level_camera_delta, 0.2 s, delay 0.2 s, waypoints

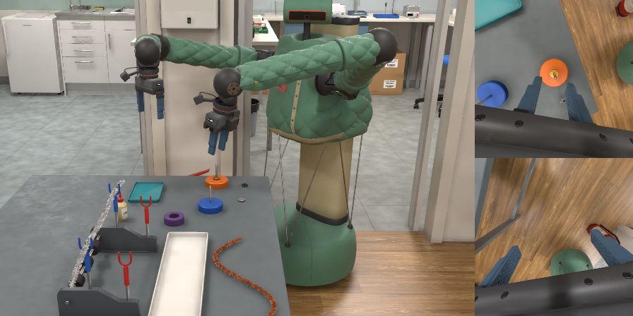R -296 498 1779, 0 100 0, -67 0 74, 110. L -56 530 1498, -17 98 12, 59 0 81, 38. Camera 654, 0 35 94, 100 -1 0

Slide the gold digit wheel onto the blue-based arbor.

R500500500 L498546507508501511500
